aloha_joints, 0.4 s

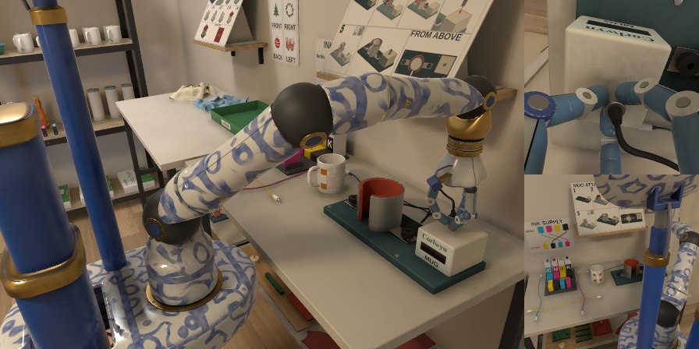R joints 54 47 56 70 -38 80 -73, 565 -231 116, 2 0 -100, 34 94 1, 10, tips 0 -11 144, 12 5 144, -14 6 145. Torso joints 412. Base. Camera -66 -675 561, 39 82 -43, 89 -46 -6
[0.949, 0.824, 0.981, 1.215, -0.665, 1.403, -1.266, 0.07, 0.000, -0.011, 0.144, 0.012, 0.005, 0.144, -0.014, 0.006, 0.145, 0.412, 0.000, 0.000, 0.000]

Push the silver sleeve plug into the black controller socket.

[0.986, 0.856, 1.008, 1.176, -0.611, 1.417, -1.315, 0.21, 0.000, 0.015, 0.125, -0.023, -0.013, 0.112, 0.023, -0.014, 0.112, 0.412, 0.000, 0.000, 0.000]
